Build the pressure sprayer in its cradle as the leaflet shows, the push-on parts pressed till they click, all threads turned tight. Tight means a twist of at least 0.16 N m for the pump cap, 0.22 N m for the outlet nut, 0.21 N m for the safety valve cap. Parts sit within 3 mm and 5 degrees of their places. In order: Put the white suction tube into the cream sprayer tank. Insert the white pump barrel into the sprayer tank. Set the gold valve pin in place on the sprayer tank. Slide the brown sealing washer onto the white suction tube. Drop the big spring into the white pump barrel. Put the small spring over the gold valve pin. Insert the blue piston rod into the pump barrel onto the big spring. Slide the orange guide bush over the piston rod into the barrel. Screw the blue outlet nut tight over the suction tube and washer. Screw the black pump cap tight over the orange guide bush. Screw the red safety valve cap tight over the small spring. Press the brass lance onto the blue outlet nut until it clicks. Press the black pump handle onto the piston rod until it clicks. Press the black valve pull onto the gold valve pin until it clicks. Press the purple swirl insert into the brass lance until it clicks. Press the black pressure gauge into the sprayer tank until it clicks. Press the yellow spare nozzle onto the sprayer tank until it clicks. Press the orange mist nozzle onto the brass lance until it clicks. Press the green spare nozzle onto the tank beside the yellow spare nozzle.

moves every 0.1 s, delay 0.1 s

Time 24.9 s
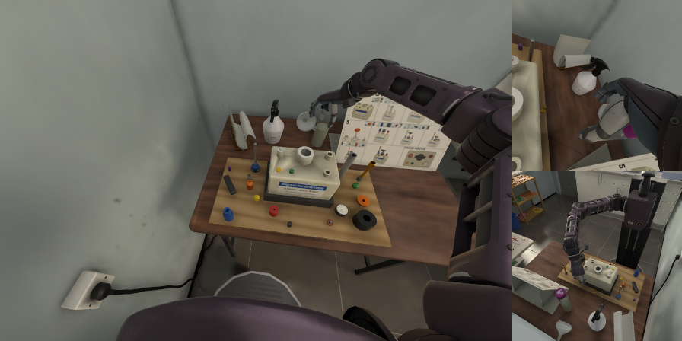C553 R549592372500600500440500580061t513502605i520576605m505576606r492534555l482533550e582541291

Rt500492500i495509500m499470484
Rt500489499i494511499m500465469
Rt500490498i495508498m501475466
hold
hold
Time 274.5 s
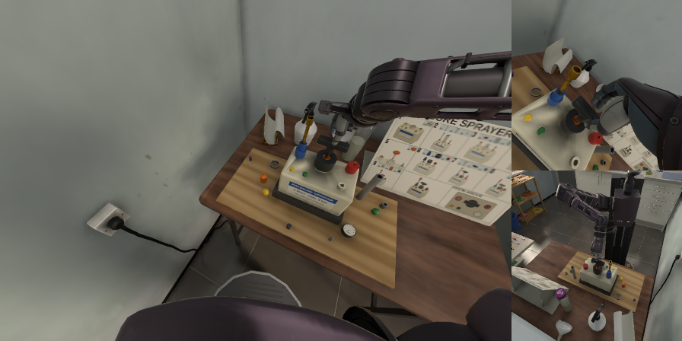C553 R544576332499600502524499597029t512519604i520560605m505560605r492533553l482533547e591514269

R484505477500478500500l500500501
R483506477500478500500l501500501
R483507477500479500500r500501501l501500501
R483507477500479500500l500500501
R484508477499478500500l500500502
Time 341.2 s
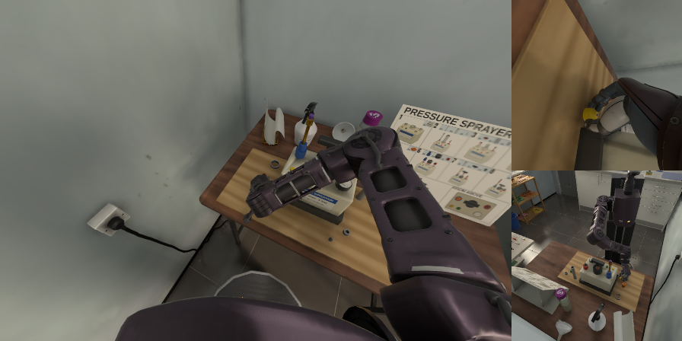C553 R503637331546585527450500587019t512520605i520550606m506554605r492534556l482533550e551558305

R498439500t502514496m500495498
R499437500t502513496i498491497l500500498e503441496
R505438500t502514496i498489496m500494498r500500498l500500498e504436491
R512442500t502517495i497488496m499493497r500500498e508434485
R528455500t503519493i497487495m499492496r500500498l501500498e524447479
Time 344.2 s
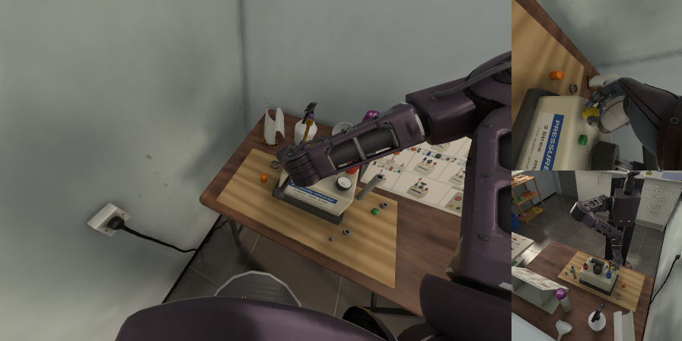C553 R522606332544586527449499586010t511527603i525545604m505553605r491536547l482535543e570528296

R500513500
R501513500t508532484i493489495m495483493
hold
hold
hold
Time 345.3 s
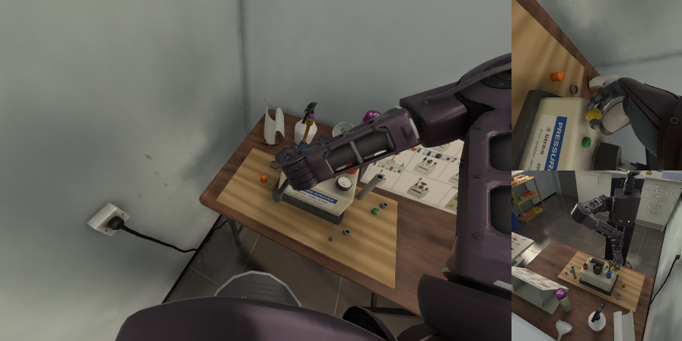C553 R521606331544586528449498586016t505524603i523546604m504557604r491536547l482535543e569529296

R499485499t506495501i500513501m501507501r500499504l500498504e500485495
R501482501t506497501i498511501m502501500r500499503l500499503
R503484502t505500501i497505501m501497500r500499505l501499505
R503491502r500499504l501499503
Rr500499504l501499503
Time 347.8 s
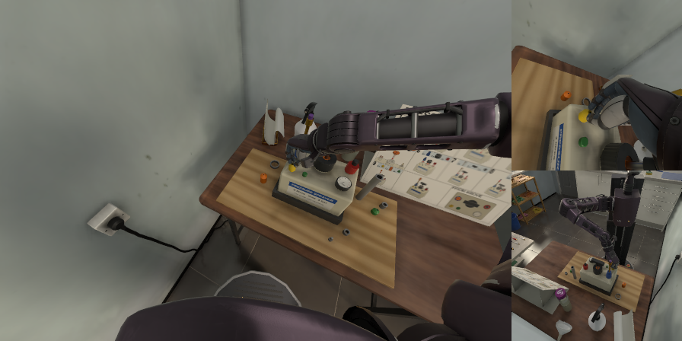C553 R523600332500600500449500586003t513531604i520546605m506546605r492534556l482533550e588529282

R498506499500500500500t500504500i500495500m500496500
R498508499t500504500m500497500
R499509500t500501500i500499500m500500501
R499511499t500507498i499497499m500498500r500500499l500500499
R500513499t501511496i499495498m500497499r500500497l500500498
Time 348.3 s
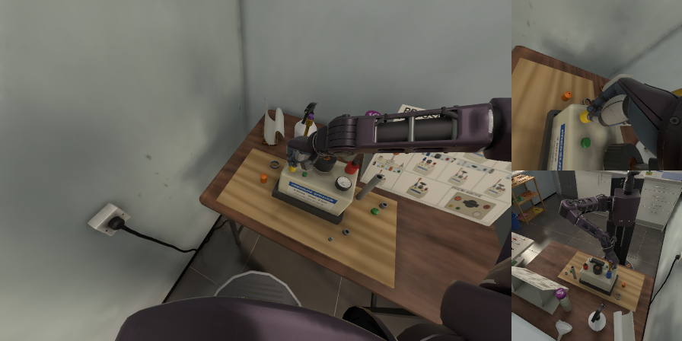C553 R523602333500600501449499586000t513533605i520542605m505540603r492534555l482533550e588531283

R500516500t501513496l501500498
R500517500t501513495i499495498l501500498
R500514501t501508497i499498499m500500501r500500498l501500498
hold
hold
hold
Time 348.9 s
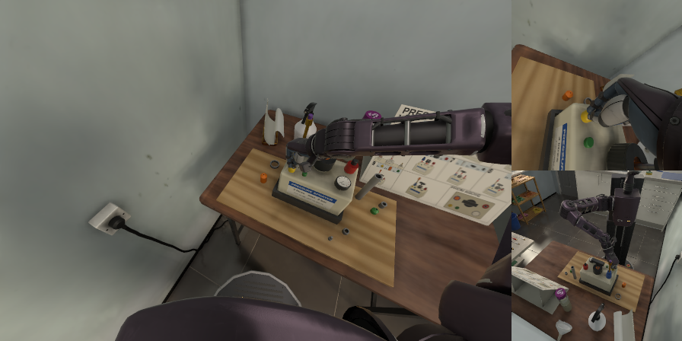C553 R522604333500600501449499586000t513533604i520540605m505539602r492534552l483533547e588532284

R500506500t501508498r500501499l500501500
R499498500500501500500t501502499i501505501m500507503r500501500
R494489503500506500500t500489501i501515502m501518504r500500502l500500502e496492501
R488482507501511500500t500480500i501523501m501523502r500500504l500499503e488488507
R479483511500516500500t500480500i501520499m500520500l500499503
R473490514500520500500i499512499r500500502
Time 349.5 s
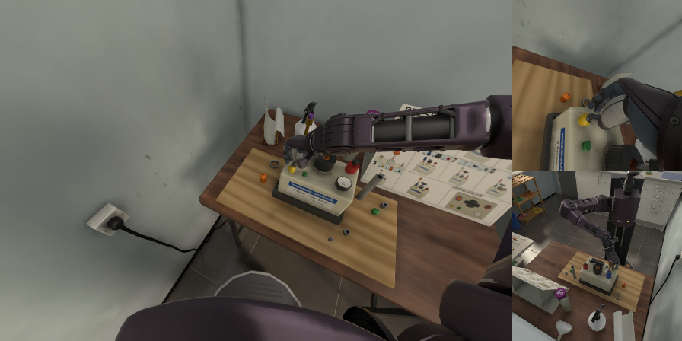C553 R520599334500600501457499590025t513521605i521558606m506558606r492534554l482533549e584528285

R471498517500522500500
R471503518500522500500
R474511516500521500500
R477520513500521500500e461513524
R483527509500521500500
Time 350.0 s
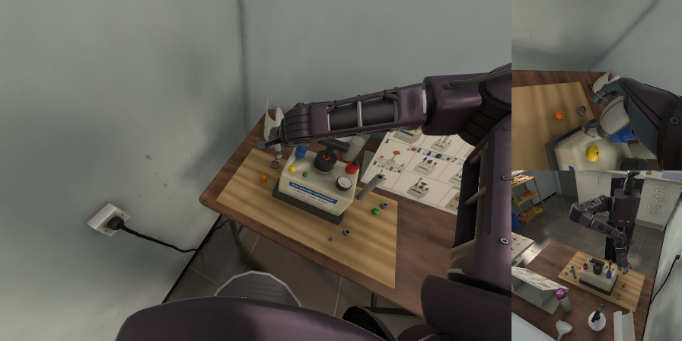C553 R507600342500600500491500600041t513512604i520566605m505566605r492534555l482532550e567531298

R487531507500521500500
R491534504500520500500
R494538503500518499500
R496541501500511499500e480529509
R498540500e488525505
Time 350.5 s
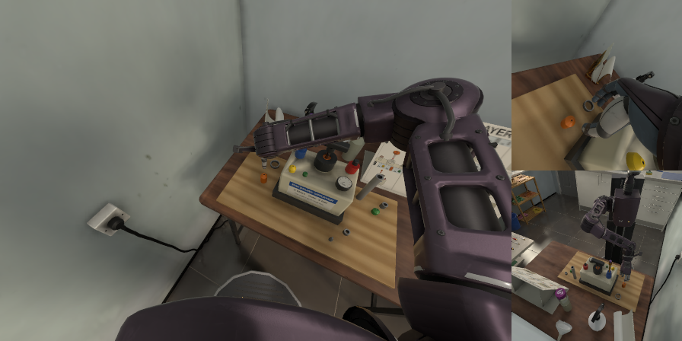C553 R502616345500600499524501597041t513512604i520566605m505566605r492534555l482532550e555544304

R499527499501501500500
hold
hold
hold
hold
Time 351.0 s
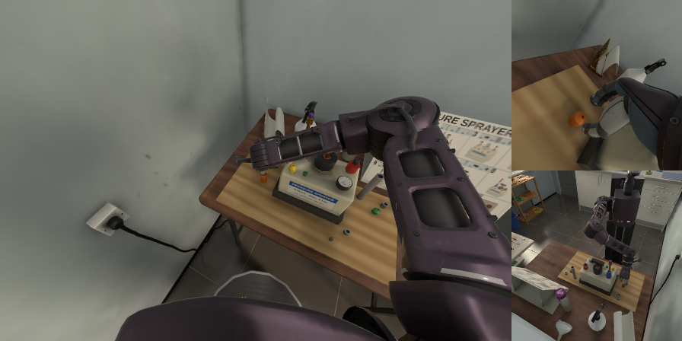C553 R502625345500600500526500597041t513512604i520566605m505566605r492534555l482532550e553548305

R499508500
R499517500
R499523499e494516501
R499522499500499501500e494514501
R498520499
R499519499
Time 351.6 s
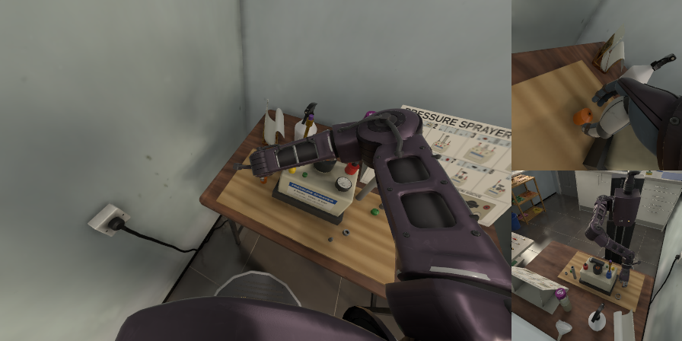C553 R502633345500600500525500597041t513512604i520566605m505566605r492534555l482532550e552554305

R499510500
hold
R499500499
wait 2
R500499499500501499500t500506500i500495500m500495500
hold
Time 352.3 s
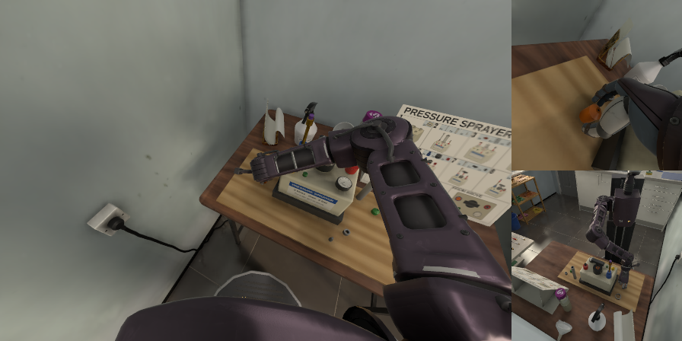C553 R502638345499600500525500597041t513512604i520566605m505566605r492534555l482532550e551557305

R500499500501501499500i500495500
Rt500504500i500495500m500496500
Ri500495500m500496500
Rt500503500i500495500m500496500
Rt500503500i500495500m500496500
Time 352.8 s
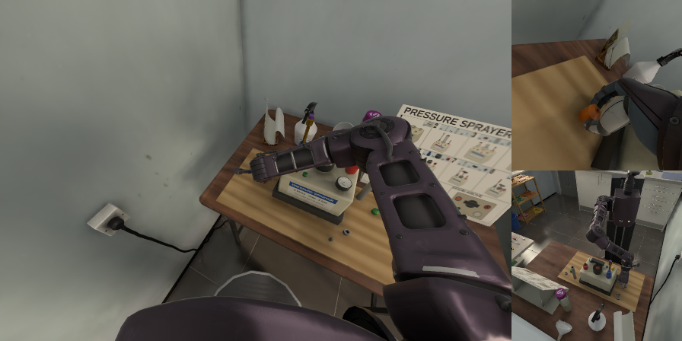C553 R502638345500600500526499597026t513520604i520557605m505558605r492534555l482532550e551557305

Rt500503500i500494500m500496500
Rt500499500i500499499m500496500
R499498499i500500499m500496500
R499490499m500495500
R499479499t500503500i500499500m500499500
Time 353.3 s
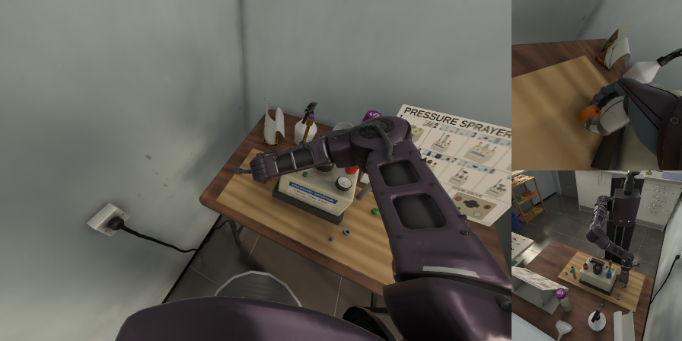C553 R502638345500600500526500597023t513519604i520555605m505554605r492534555l482532550e551557305

R499465499t500510499i499496500m500498499r500500499l500501499e506474500
R499455499t500511498i499496499r500500497l501500498
R499447499t500507498
R499444499t500507498i500496499m500496498l501500498e508459495
R499443500t501509498i499495499m499495498r500500498l500500498e502450493
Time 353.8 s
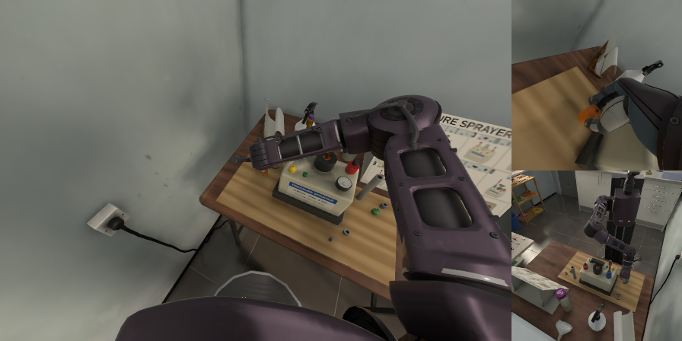C553 R502618345500600501526499597021t513521604i520554605m506554605r492534553l483533548e555542304

R498443499t501511498i499494499r500500498l500500498e500450491
R498443499t501510498i499495499r500500498l500500498e500450487
R499443499r500500498e499454485
R500443499r500500498l500501498e501456482
R503443499e501456479
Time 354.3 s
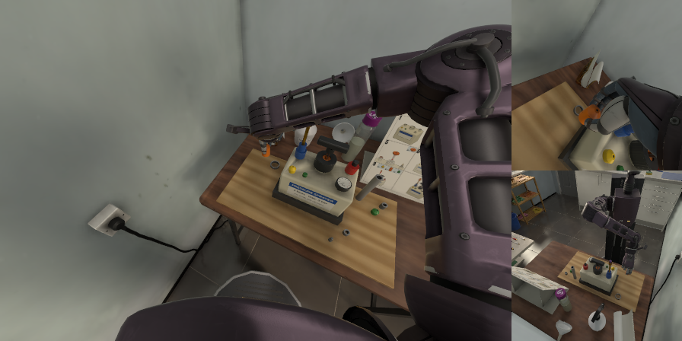C553 R502592345501600501526499597020t513521604i520554605m505553605r492534550l482533545e555519298

R511446500e508461477
R519448501t500509498r499501499l500501499e516470476
R529455501e526481477
R538460501e532488476
R545468502e536493476
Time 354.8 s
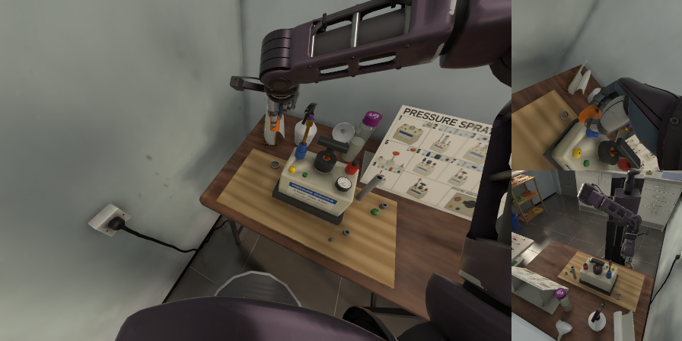C553 R509569345500600501526499597020t513521604i520554605m505553605r492534548l482534543e560507289

R546475502r500501499l500501499e535499477
R540486501e530503482
R530496501t501511498i499493498m500495498r500501499e522505488
R516501500t500510498i499494498
Rt500509498i499495498
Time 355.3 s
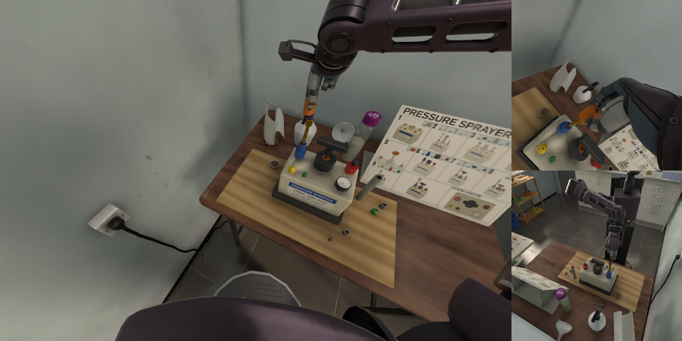C553 R529559346500600500526499597020t512521604i520554605m505553605r491535547l482535542e575506280

Rr500501500
Rm501496498
hold
hold
R499500500
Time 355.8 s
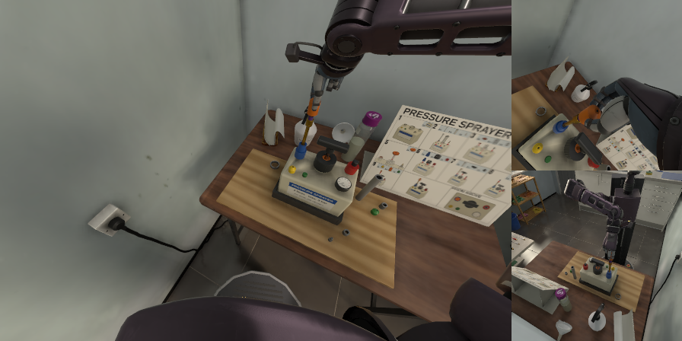C553 R530560346501600500526499597020t512521604i519554605m506553605r492536547l482535542e576506279

R500500501500499502500
R501501502501499503500
R501503501
R500505500
R498506499
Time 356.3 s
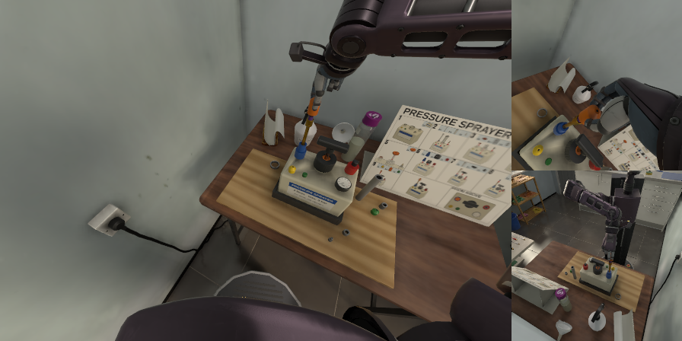C553 R531560347498600501525499597020t512521604i519554605m506553605r492536547l482535542e577508279

R498505500
R499506499
R499506499
R499506499
R499505500
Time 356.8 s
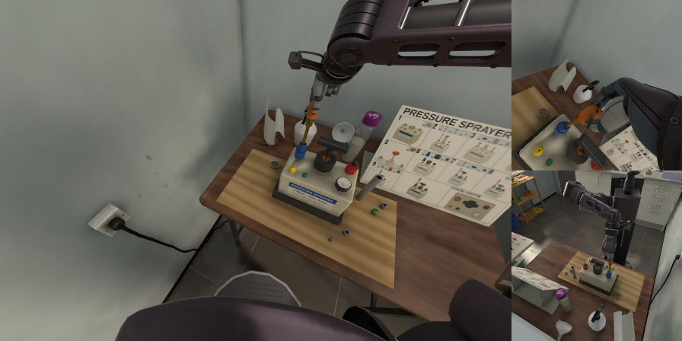C553 R531563347498600501525499597020t512521604i519554605m506553605r492536547l482535542e578509280

R499505500
R499506499
R499506499
R499506499
hold
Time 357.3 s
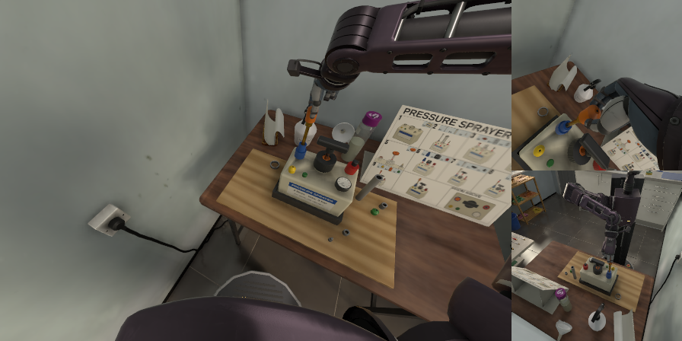C553 R531566347498600501525499597020t512521604i519554605m506553605r492536547l482535542e578510280

hold
Rt502511498i500495499m499496499
Rt502512497i500494499m499495499
Rt502514496i499494498m499494498
Rt501507499i499497499m500497499
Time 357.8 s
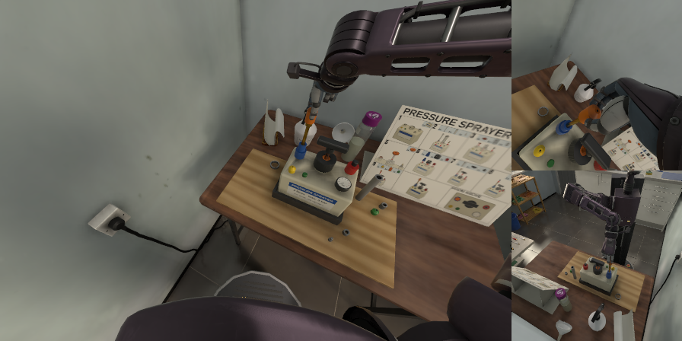C553 R531567347498600501525499597020t512521604i520554605m505553605r492536547l482535542e578511281

Rt500499500i499500500m501500500
Rt500497500i500502500m501502500
Rt500495500i500504500m500504500
R498496499
R498488499t500499500i500503500m500505500r500499501l500499501
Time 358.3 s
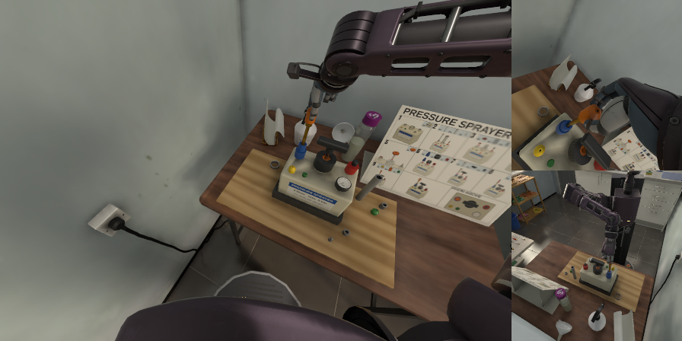C553 R531567347498600501525499597025t513518604i520556605m506555605r492536547l482535542e578511281

R498482499i500502500r500500503l501498502
R499481500t500501500i500502500r500499504l500499503e498491495
R499485500t500501500r500497504l501498504
Rr500498504l500499505
Rr500499504
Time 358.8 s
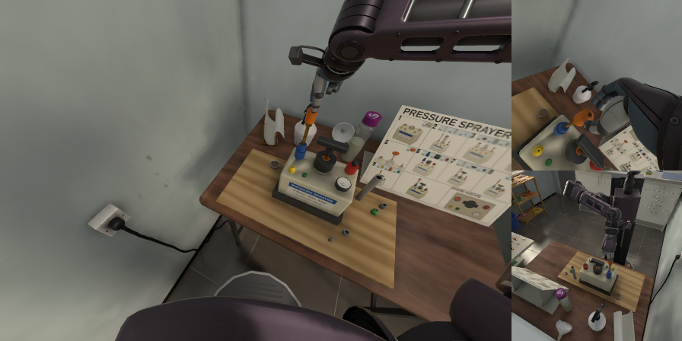C553 R531560347498600501525499597030t513517604i520560605m506560605r492534552l482533546e577508279

hold
Rl500500501
Rt500505500i500496500m500495500r500500501
R498498499499500499500
R498498499498500498500t500505500i500496500m500495500
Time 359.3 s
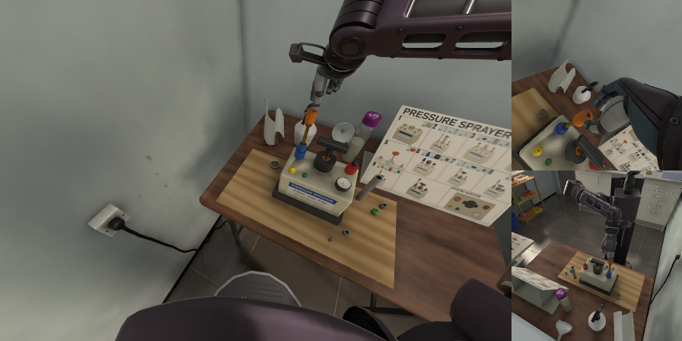C553 R531560347498600501525500597024t513521604i520557605m506557605r492534555l482533550e577508279

R498498500499500498500t500504500i500496500m500495500
R499499500t500504500i500496500m500495500
Rt500504500i500495500m500495500
Rt500504500i500495500m500495500
Rt500504500i500495500m500495500
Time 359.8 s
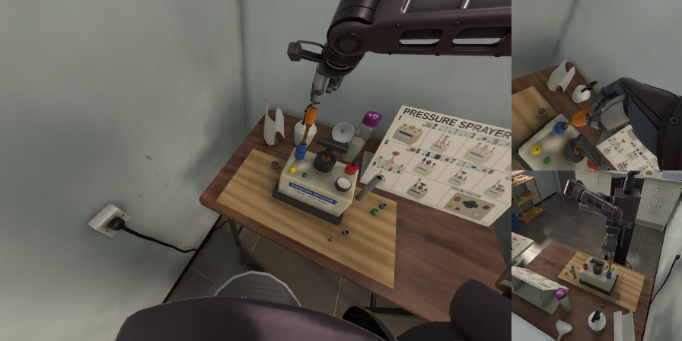C553 R531560347500600500525500597012t513526604i520552605m506550605r492534555l482533550e576507279

Rt500504500i500495500m500495500
Rt500504500i500495500m500495500
R499500499t500505500i500495500m500495500
R499503499t500505500i500495500
R499507499t500505500
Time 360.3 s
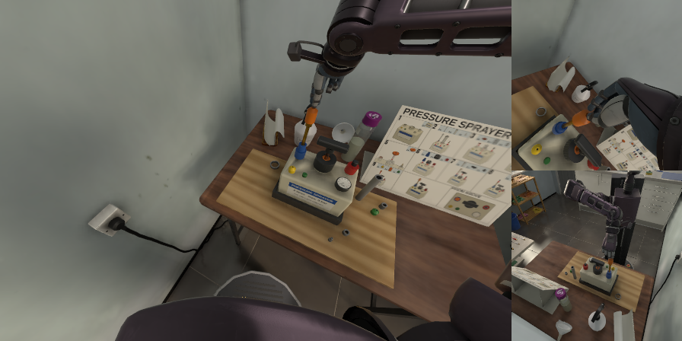C553 R531560347500600500525500597000t513532605i520545606m506543606r492534555l482533550e576507279

R499509499t500503499m500498499
R498509499t500508497i499495498m499496498r500500499l501500499
R499510499t500509497m499494498r500500498l501501498
R499512500r500500497
R500513501l500500498
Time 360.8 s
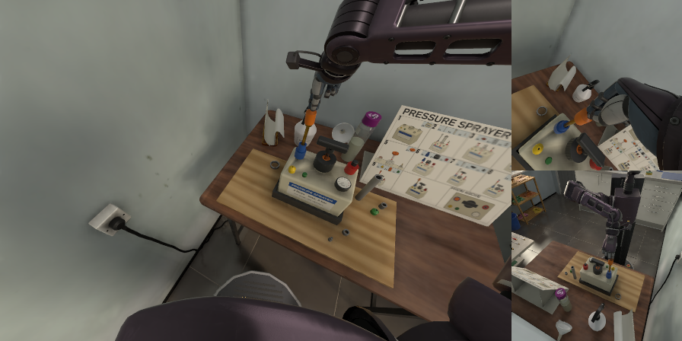C553 R531563347500600500525500597000t513535604i520541605m505540605r492534554l482533548e577508281

R499513500l500500499
R498515500r500501498l500500499
R498517501
R499516502
R499513501
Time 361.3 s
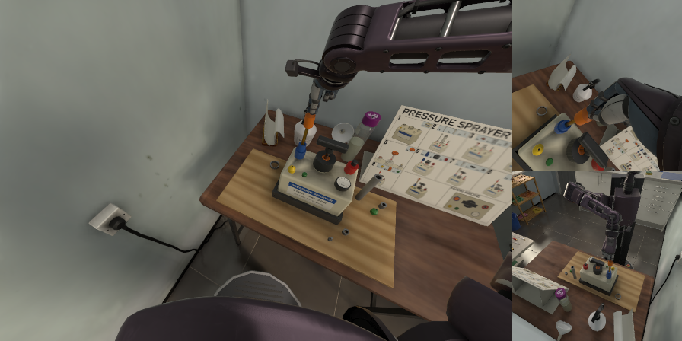C553 R531566348500600501525499597000t513535604i521542605m505539605r492534551l482533546e577510282

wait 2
R499505500499500500500t500505498i499498499m500499499
R500496499t500494500i500506501m501510501r500500502l500500501
R504483497500499499500t500483501i500518501m501520501r500500503l500499502e504491489
R512473493500498499500t499479500i500519500m501522500e509490483
R525484484500497498500i499516499m500516500l500499502e522497476
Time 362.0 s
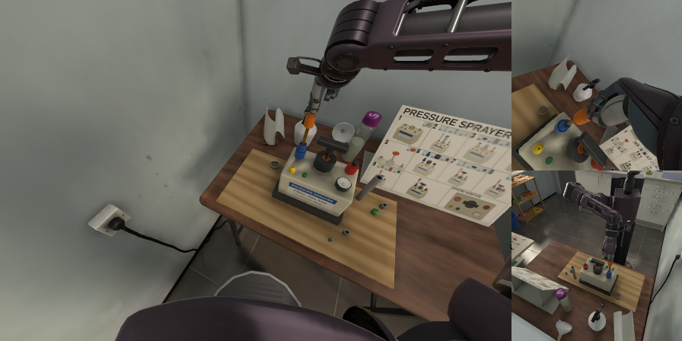C553 R531564346500600500525500597005t513530604i521548606m506548606r492534553l482533547e578509279

R538507478500496498500r500500502e534511473
R544526476500495497500t500497500e539520471
R545532477499495497500i500501500l500501501e539525470
R543533477499496497500e536528469
R542533476499496498500e535535468
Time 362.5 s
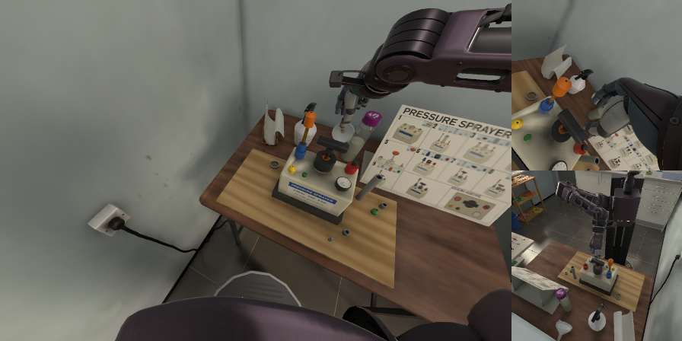C553 R549566337503600501518499598037t512514604i520564605m506564605r492534555l482532550e592513267

R543533476499496497500r500499500e534541465
R543532476499495497500e531545462
R544532477499496497500e525545461
R543532477500496497500e520543458
R544533477500496497500e515540456
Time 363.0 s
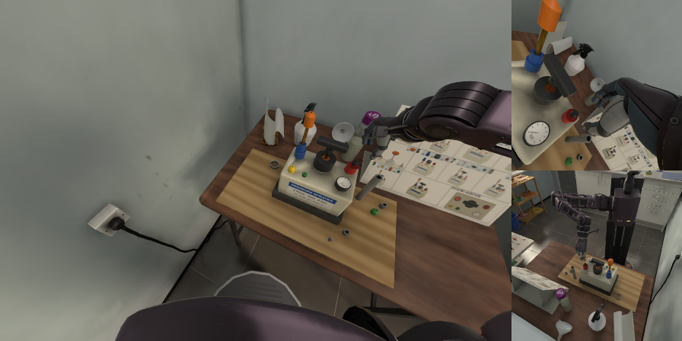C553 R570582326507600500511499599037t512514604i520564605m506564605r492533555l482533550e607533250

R543533476500495497500
R543533477499496497500
R541536478499496497500
R534542482499496497500
R525550487500496498500
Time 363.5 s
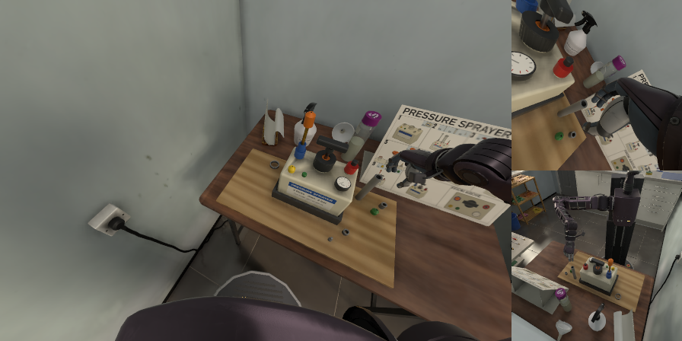C553 R593600314512599500503500600037t512514604i520564605m506564605r492533555l482533550e611551227

R513555493500497498500
R505557497
R500552499
R499544500
R498526500
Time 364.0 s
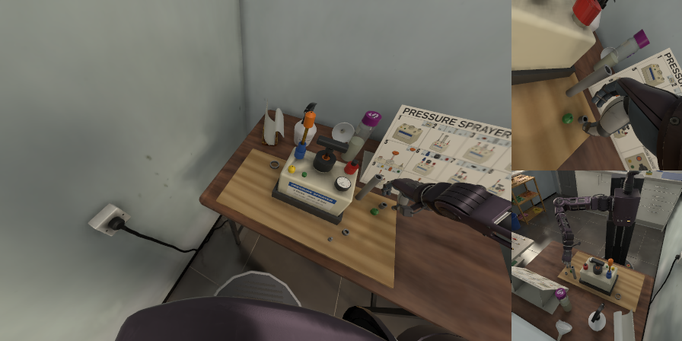C553 R599624312514599500499500600037t512514604i520564605m506564605r492533555l482533550e612552230

R498510500500500500500
R499501500
hold
hold
hold
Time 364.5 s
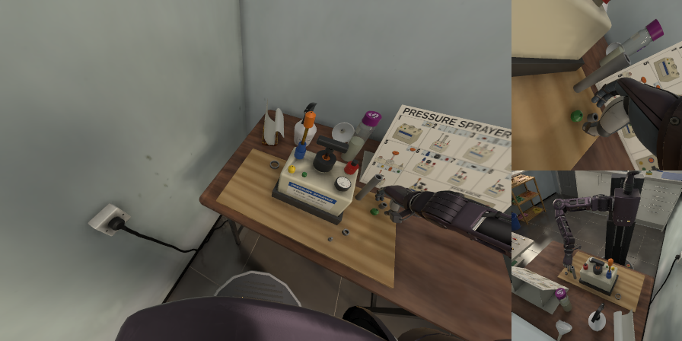C553 R598631312514599500499500600037t512514604i520564605m506564605r492533555l482533550e611552234

hold
R499499501
hold
R499499501
hold
Re499504498
hold
R499506499
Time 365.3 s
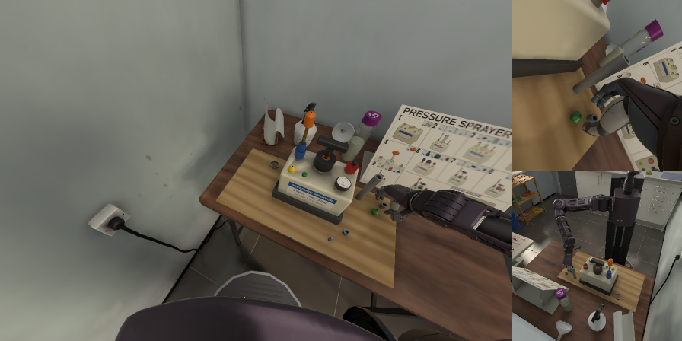C553 R598630312514599500499500600037t512514604i520564605m506564605r492533555l482533550e611552234

R499517500
R498527500e498508512
R498530500e498510513
R499523499e498510510
R500512499
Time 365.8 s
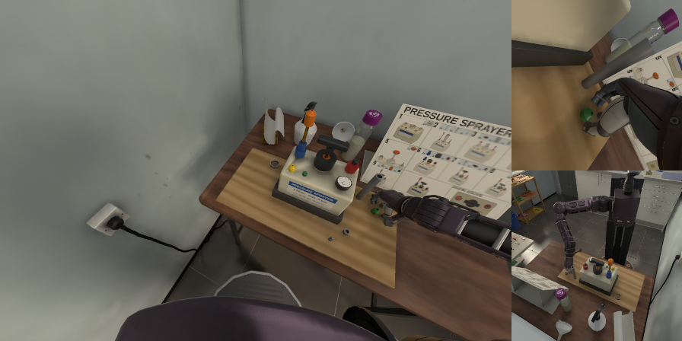C553 R598641312514599500499500600037t512514604i520564605m506564605r492533555l482533550e611555239

R499503500
hold
hold
Rt500505500i500495500m500494500
hold
Rt500505500i500495500m500494500
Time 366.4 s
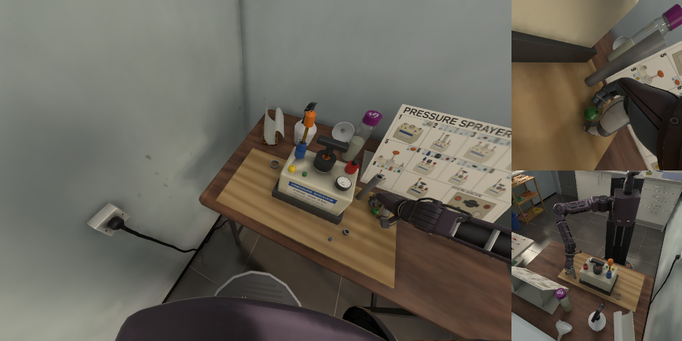C553 R598642312514599500499500600032t513516605i520562605m506561606r492533555l482533550e611556239

Rt500504500i500495500m500494500
Rt500504500i500495500m500494500
Rt500504500i500495500m500494500
Rt500505500i500495500m500494500
Rt500499500i500495500m500499500
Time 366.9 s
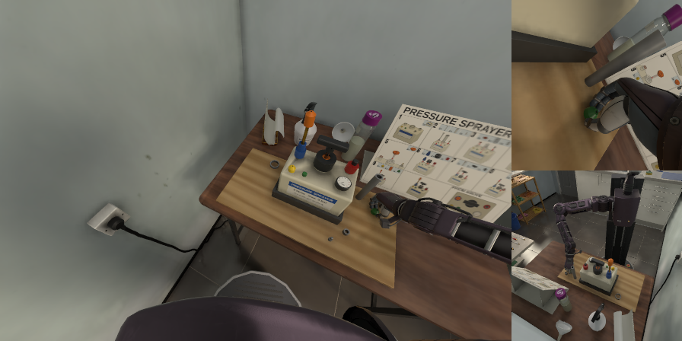C553 R598642312514599500499500600019t513522605i520554605m506552606r492533555l482533550e611556239

Rt500499500i500494500
R499498500t500507498i499498499m499495498
R499488500t502518495i499496498m499491496r500500498l501500498
R499476500i499496498
R499460500t502518495i499493498m500492497r500500497
